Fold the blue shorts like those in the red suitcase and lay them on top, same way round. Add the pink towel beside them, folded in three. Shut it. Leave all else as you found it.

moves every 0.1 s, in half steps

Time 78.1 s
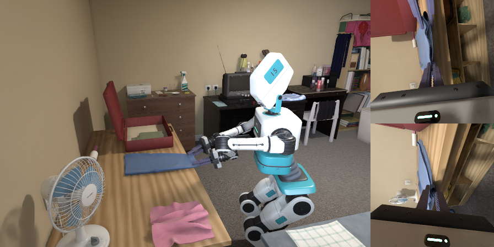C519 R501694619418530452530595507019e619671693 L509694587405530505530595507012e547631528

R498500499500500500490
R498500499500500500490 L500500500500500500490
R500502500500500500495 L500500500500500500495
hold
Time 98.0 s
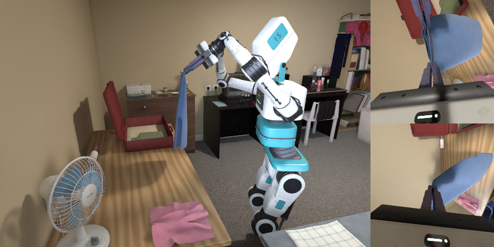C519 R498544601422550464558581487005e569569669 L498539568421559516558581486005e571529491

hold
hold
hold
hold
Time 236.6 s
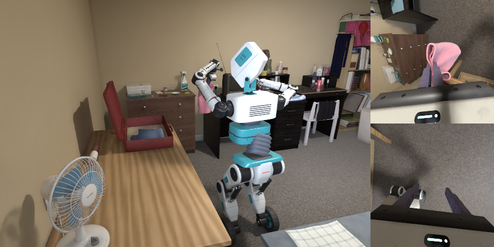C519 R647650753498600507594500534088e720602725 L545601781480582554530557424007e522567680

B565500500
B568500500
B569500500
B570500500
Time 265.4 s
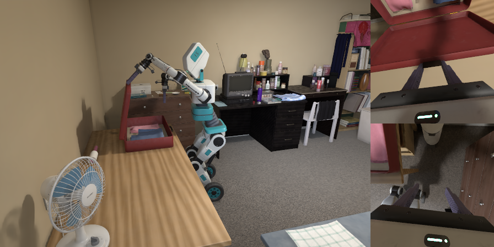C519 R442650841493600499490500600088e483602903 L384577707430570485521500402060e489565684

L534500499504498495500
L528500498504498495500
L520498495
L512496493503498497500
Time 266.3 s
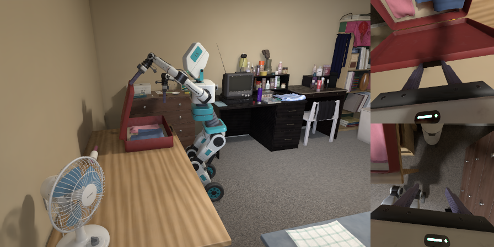C519 R442650841493600499490500600088e483602903 L389578708432572485521500402060e491565682

L529500502503494497500
L536504504504496495500e515490492
L543506508502498494500
L549510512502498494500
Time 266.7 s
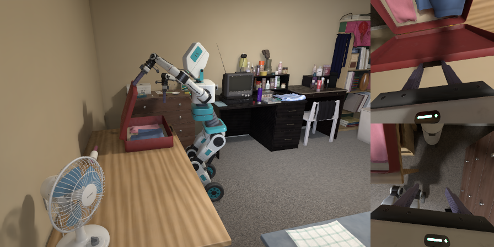C519 R442650840493600499490500600088e483602903 L396580710435574485523500403060e494564680

L552512513502498492500
L552514513502500492500
L552514513502500492500
L552514513502500492500
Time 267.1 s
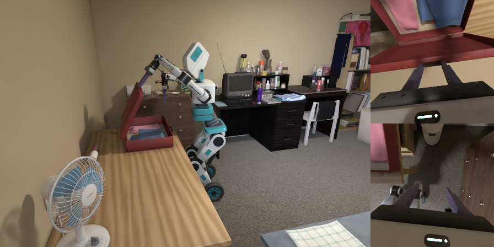C519 R442650840493600499490500600088e483602903 L406585712438577486523500403060e497565675

L551516512501500496500e521500483
L551518512499500502500e525502478
L551520512499500504500e526504476
L549520512498500506500
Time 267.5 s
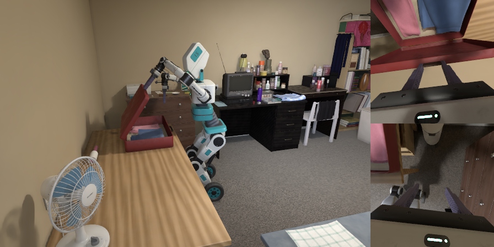C519 R442650840493600499490500600088e483602903 L416590715437576485523500403060e502566670

L547522511498500506500
L547522511498500506500
L540520512499500504500
L533516509499500504500
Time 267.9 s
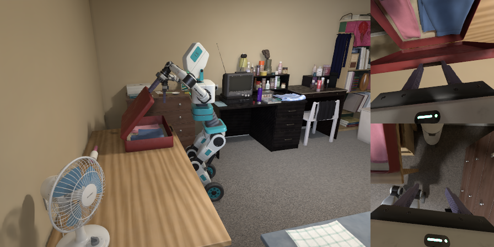C519 R442650840493600499490500600088e483602903 L425597717432572484523500403060e506569665

L527510508499500502500
L521506506
L513500504500500500500
hold
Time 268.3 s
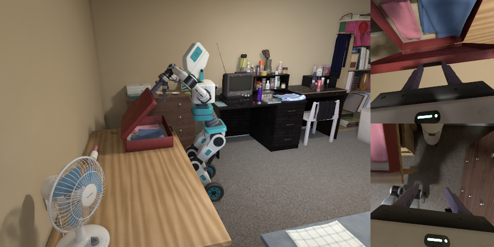C519 R442650840493600499490500600088e483602903 L428600718431571484523500403060e508570664

hold
L509500505499500502500
L515510506499500504500
L517512505499500504500
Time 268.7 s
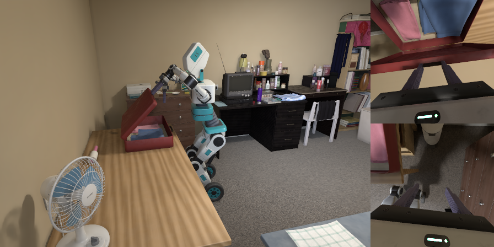C519 R442650840493600499490500600088e483602903 L430601718430569483523500403060e508570663

L517512505499500504500
L515510504
L513508506500500500500
L509504505500500500500
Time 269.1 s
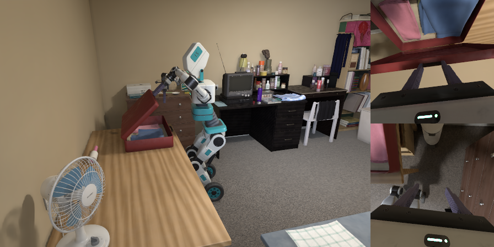C519 R442650840493600499490500600088e483602903 L432604719428567483523500403060e509571662

hold
L501498502
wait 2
L499498502
L498498501e503494503 B498500500
L495498503 B496500500
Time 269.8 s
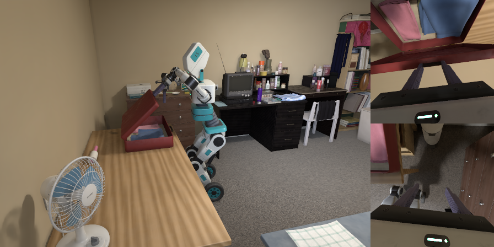C519 R442650840493600499490500600088e484602903 L433604719427567483523500403060e510571662

L493500502 B495500500
L491498502 B495500500
L487498501 B494500500
L485498502 B492500500
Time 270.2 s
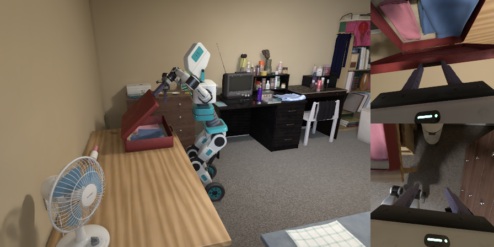C519 R444650841493600499490500600088e486602904 L433604719427567483523500403060e511571662

L483498501 B491500500
L481498501 B490500500
L479498500 B489500500
L477500500 B488500500
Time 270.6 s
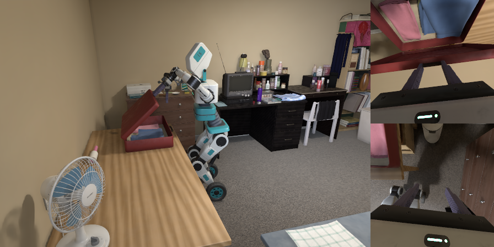C519 R449650841493600499490500600088e491602904 L433604719427567483523500403060e514571664

L477500502 B488500500
L475498501 B487500499
L473498501 B486500499
L470500502 B485500500
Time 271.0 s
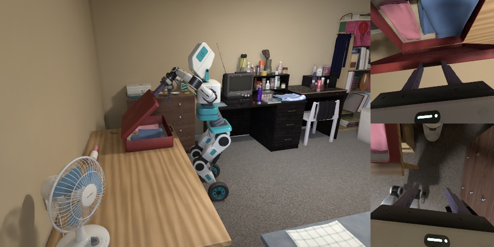C519 R455650842493600500490500600088e497602905 L433604719428567483523500403060e517572665

L468500501 B485500500
L468500501e488496511 B484500500
L468500501e488494511 B484500500
L468500501 B484500500
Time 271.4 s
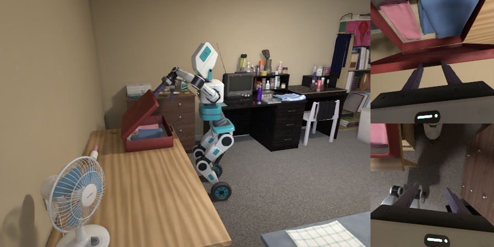C519 R462650842493600500490500600088e504602905 L433604719427567483523500403060e521571668

L466498501 B484500500
L466500501 B483500500
L466500501 B483500500
L468500501 B484500500
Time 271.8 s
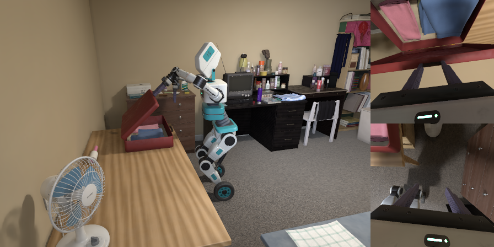C519 R469650843493600500490500600088e511602906 L433604719427567483523500403060e525572671

L468500501 B484500500
L468500501 B484500500
L468500501 B484500500
L470498502 B485500499
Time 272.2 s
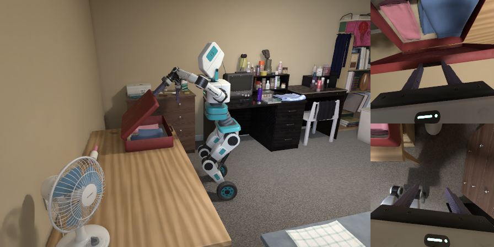C519 R476650843493600500490500600088e518602906 L433604719428567483523500403060e529572674

L472500502 B486500499
L474500503 B487500500
L474500505e490496514 B487500500
L476500504e490496514 B488500500
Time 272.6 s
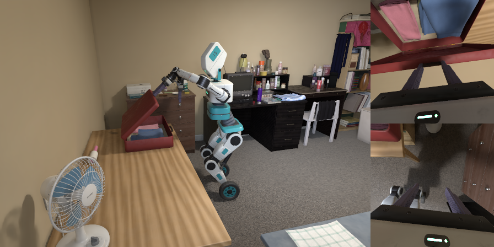C519 R483650844493600500491500600088e524602907 L433604718428567483523500403060e532573677

L478500504e488500511 B489500500
L480498505e488500511 B490500500
L482500503e490500512 B491500500
L484500504 B492500500
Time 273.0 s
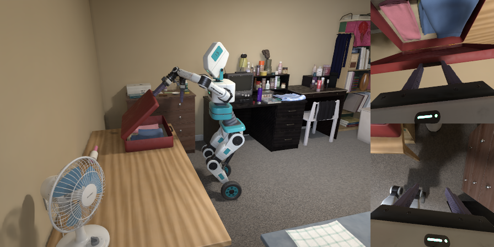C519 R487650844493600500491500600088e529602907 L433604718428567483523500403060e534573679

L486500504 B493500500
L488500505 B494500500
L491500504 B495500500
L493498504 B497500500
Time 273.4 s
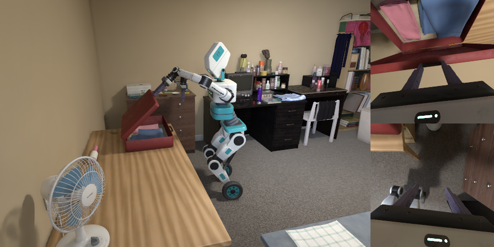C519 R490650844493600499491500600088e532602907 L433604719428567483523500403060e536573681

B498500500
L498500506
hold
hold
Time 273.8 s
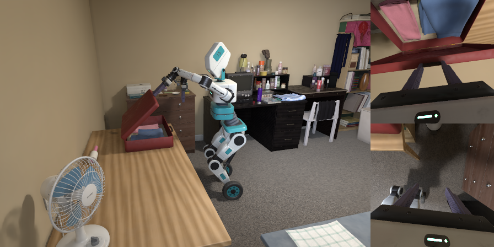C519 R490650844493600499491500600088e532602907 L433604718428567483523500403060e536573681

L508504502499500502500
L513512504
L517516505499500504500
L521522506498500506500
